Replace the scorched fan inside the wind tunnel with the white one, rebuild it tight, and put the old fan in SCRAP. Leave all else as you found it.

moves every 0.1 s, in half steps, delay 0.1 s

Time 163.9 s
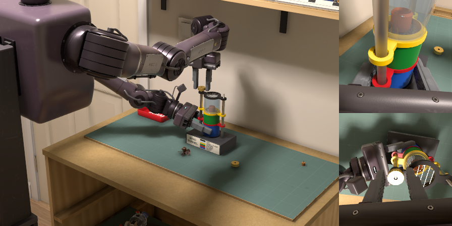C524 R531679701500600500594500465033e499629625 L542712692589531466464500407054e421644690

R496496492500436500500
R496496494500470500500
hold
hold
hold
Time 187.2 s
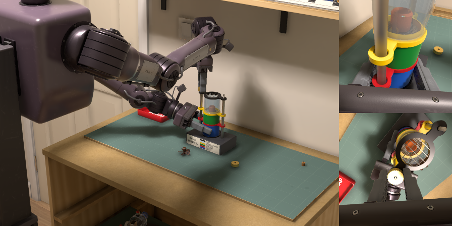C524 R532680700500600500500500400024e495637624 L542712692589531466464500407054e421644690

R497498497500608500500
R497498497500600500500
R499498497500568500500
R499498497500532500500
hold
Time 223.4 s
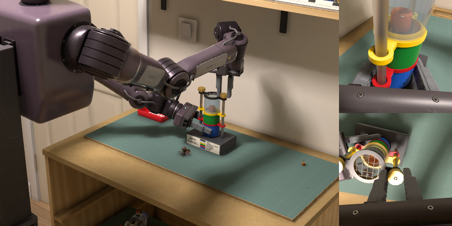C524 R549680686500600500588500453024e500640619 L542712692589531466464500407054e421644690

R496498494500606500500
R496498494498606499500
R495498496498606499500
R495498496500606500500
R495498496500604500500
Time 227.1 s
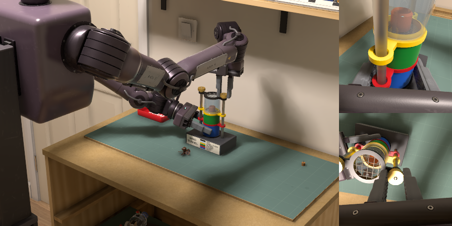C524 R549680685500600500588500452023e500640619 L542712692589531466464500407054e421644690

R498498495498604499500
R497498497500604500500
R497498497500604500500
R497498497498604499500
R497498497498602499500
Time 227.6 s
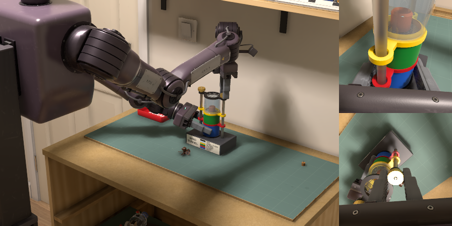C524 R549680685500600500508500400023e497646616 L542712692589531466464500407054e421644690

R496498499500602500500
R496498499500602500500
R496498499498602499500
R496498499498602499500
R496498499500596500510
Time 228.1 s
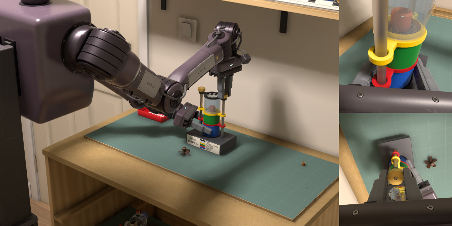C524 R549680685500600500421500439023e497649614 L542712692589531466464500407054e421644690

R498498499500564500500
R497498501500522500500
R498498499500466500500
R497498497500420500500
R497498497500402500500
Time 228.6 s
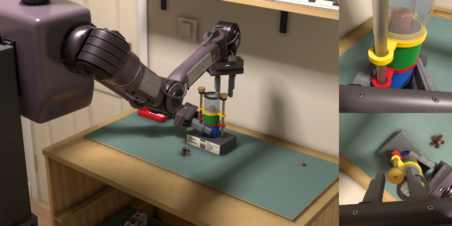C524 R549680685500600500404500472033e498649614 L542712692589531466464500407054e421644690

R499498497500398500500
R498498499500396500500
R496498499500396500500
R497498497500398500500
R499500497499398502500
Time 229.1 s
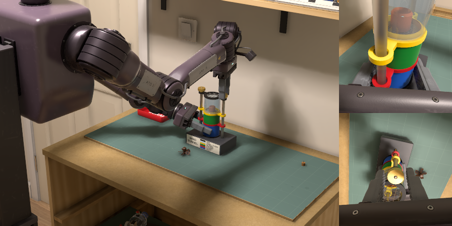C524 R549680685500600500470500405033e497647616 L542712692589531466464500407054e421644690

R498498499501398503500
R499498497502398501500
R497498497501398498500e515478505
R497498497500398500500
R496496499500398500500
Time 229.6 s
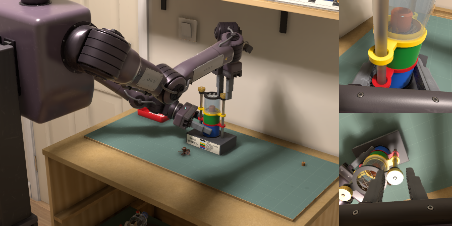C524 R549680685500600500563500423033e499643618 L542712692589531466464500407054e421644690

R497498497500404500482
R497498497500436500500
R497496497500480500500
R498498495500534500500
R498498495500578500500
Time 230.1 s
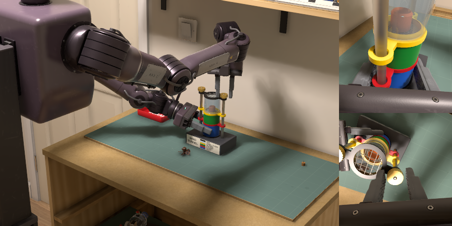C524 R549680685500600500598500479025e502637619 L542712692589531466464500407054e421644690

R498498495500600500500
R497498497500604500500
R497498497500604500500
R497498497500604500500
R497496497500602500500
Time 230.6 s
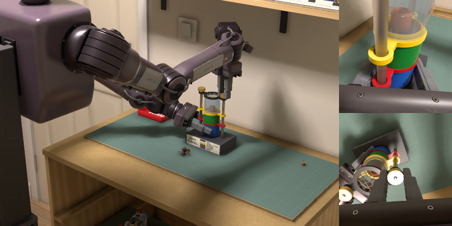C524 R549680685500600500537500407023e498645617 L542712692589531466464500407054e421644690

R497496497500602500500
R497496497500602500500
R497496497498602499500
R496496499498602499500
R496496499500602500500
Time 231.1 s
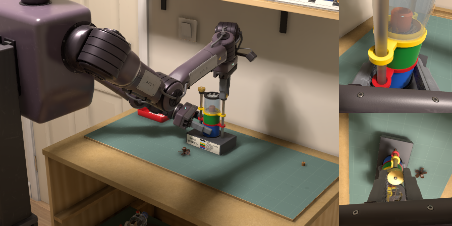C524 R549680685499600500450500413023e497648615 L542712692589531466464500407054e421644690

R498496499500602500500
R498496499498596499500
R498496499500566500500
R498496499501530498500
R499498497501510498500
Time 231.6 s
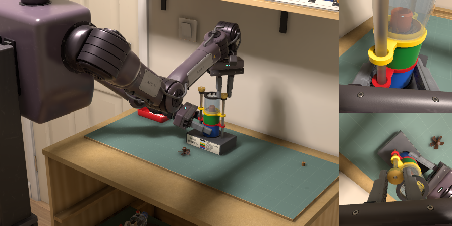C524 R549680685499600500402499481023e497649614 L542712692589531466464500407054e421644690

R499498497500504500500
hold
hold
R499498497500502500517 L496498499500500500518
hold
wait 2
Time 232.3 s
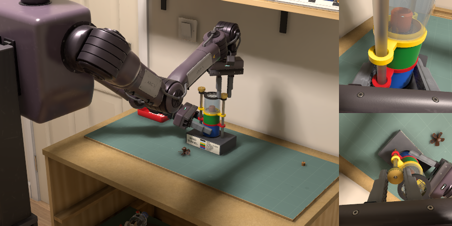C524 R549680685500600500401500485023e498649613 L542712692589531466464500407060e421644690

hold
hold
hold
hold
R496488499 L485492501
R496472499 L465484509
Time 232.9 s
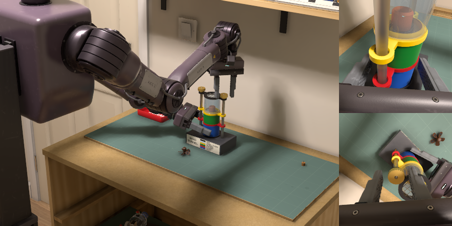C524 R549680685500600500401500486040e498649613 L542712692589531466464500407072e421644690

R503466491503490497500 L442476522
R515474476505472493500 L420470529
R526484461506458489500 L412472520499496502460e429458558
R536492451509446486500 L419480501500486506460
R541496444511440481540 L435494469501472515460
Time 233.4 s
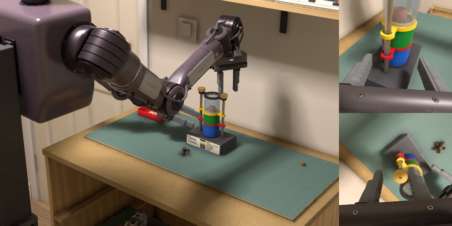C524 R552674681504600503406505467040e498652611 L525707698589532468466500406072e405635705

R536496438512442477540 L451510434500456523460
R526496433516452467540 L459520416502446526473
R513498426521464457540e454572420 L459522416502446526500
R501496424526474450540e440576399 L462518427502454524500
R493492423529480449540e429566386 L472512448502464518500
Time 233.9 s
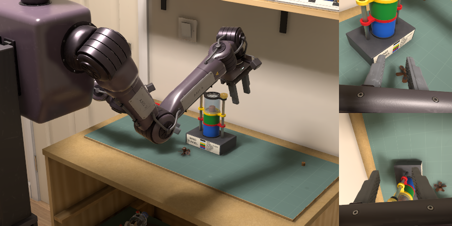C524 R561673664527593524438536430058e490667596 L511710682586550505507497400032e394633709

R490490433527484454538 L481508470500478511500
R490490450521488465500 L491504488501490504500
R493494470512494477500
hold
hold
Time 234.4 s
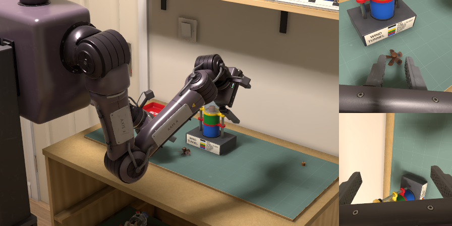C524 R559671648553570547468569435110e474679570 L507712674579557521526500403029e397637706

R498498499
hold
L503502499
L512514502
L520522503
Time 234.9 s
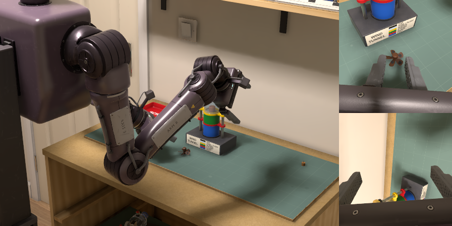C524 R559671648554570547468569435110e473679569 L507712674579558521526500403029e398637706

L523524506
L523524506
R498498499 L521524505
L521522505
L521520505
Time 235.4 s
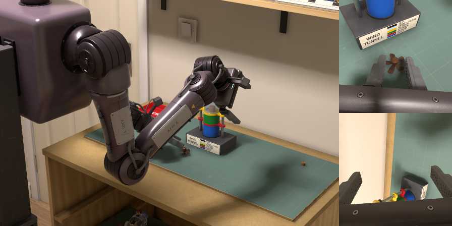C524 R559671648554570547468569435110e473679569 L514719676579558521526500403029e403641702

L514516503
L504506499
hold
hold
L497498501500502500470
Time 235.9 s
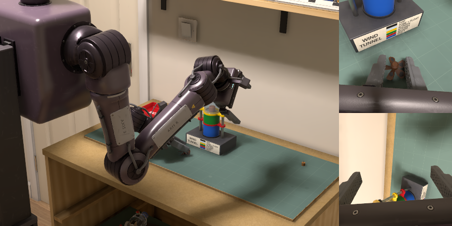C524 R559671648554570547468569435110e473679569 L518723677579558521526500403029e406643700

hold
hold
hold
hold
hold
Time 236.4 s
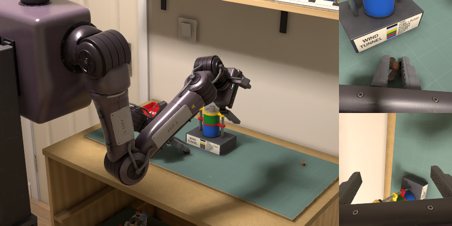C524 R559671648554570547468569435110e473679569 L518723677579558520525500403011e406643700

hold
hold
L498494499
L494474498
L487450500
L480438516501498498500
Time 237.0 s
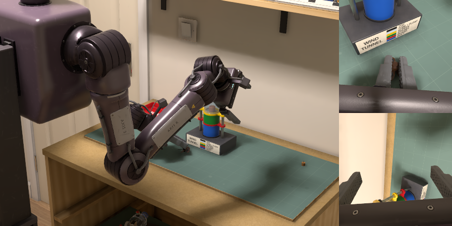C524 R559671648554570547468569435110e473679569 L517719677579558520525500403010e405642701

L474438538501494498500
L471460570500490500500
L469486595500488500500
L468498605500488500500
L465498606500488500500e465478515
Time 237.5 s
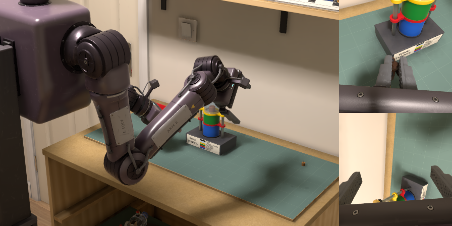C524 R559671648554570547468569435110e473679569 L510709694578557527532500405010e394634708

L466498605500486500500
L466498605500486500500
L466496605500486500500
L466498605500486500500
L468498605500486500500
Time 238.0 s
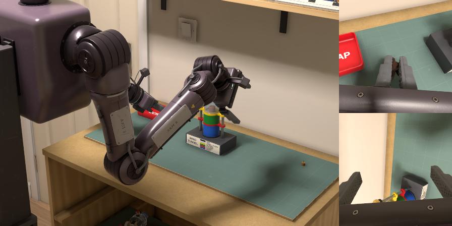C524 R559671648554570547468569435110e473679569 L500709727573557537546500411010e383629712

L466496605502488501500
L465496600502488501500
L470496593500488500500
L476498574500490500500
L482498551500494500500e508494503
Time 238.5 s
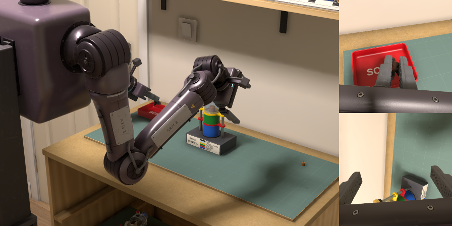C524 R559671648554570547468569435110e473679569 L491708754568558545555500417011e379627712

L491498525500496500500
L498496506
hold
hold
hold
hold
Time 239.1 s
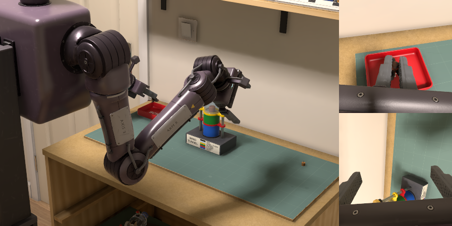C524 R559671648554570547468569435110e473679569 L490708758567558546557500418011e380626713

hold
L501500496
hold
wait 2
L509514499
L519530500
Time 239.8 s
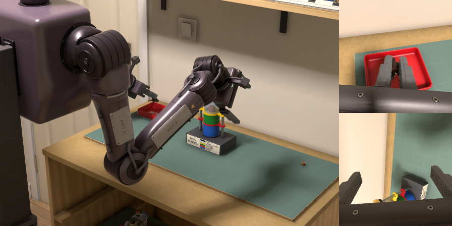C524 R559671648554570547468569435110e473679569 L491709758567558546557500418011e380626713

L519534500
L513530500
L504528499
L499524497503500499500
L497524497
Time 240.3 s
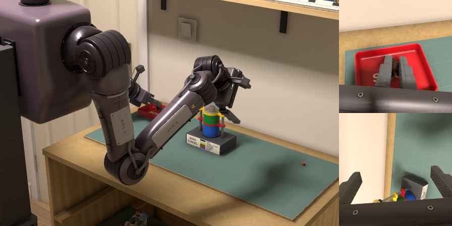C524 R559671648554570547468569435110e473679569 L495719758568557546556500417011e388633710

L499520497500500500523
L499512497
hold
hold
hold
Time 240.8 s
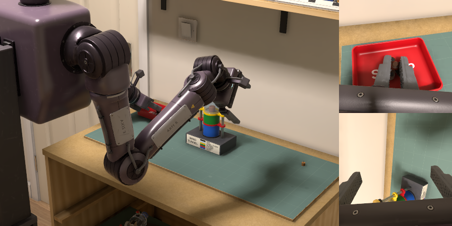C524 R559671648554570547468569435110e473679569 L494722758568557546556500417020e389635709

hold
hold
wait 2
L490476492
L477452486500500500540
L464430477500500500540
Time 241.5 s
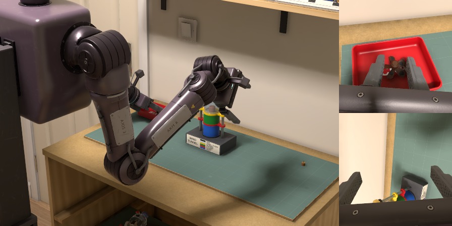C524 R559671648554570547468569435110e473679569 L494720757568557546556500417034e387634710

L454418467500500500540
L447414463500500500540
L446416460500500500540
L446418460500500500540
L449422463500500500536
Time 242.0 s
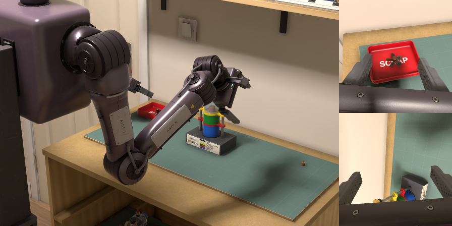C524 R559671648554570547468569435110e473679569 L481699749567557547557500418074e366621713

L461438472e450466491
L474456478
L487478489
L495494496
hold
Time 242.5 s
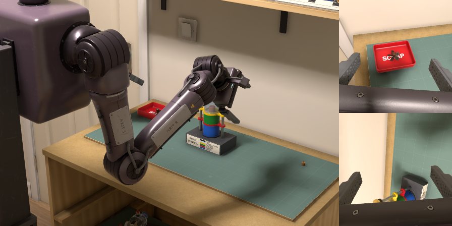C524 R559671648554570547468569435110e474679569 L471685742567557547557500418110e353614710

hold
hold
hold
hold
hold
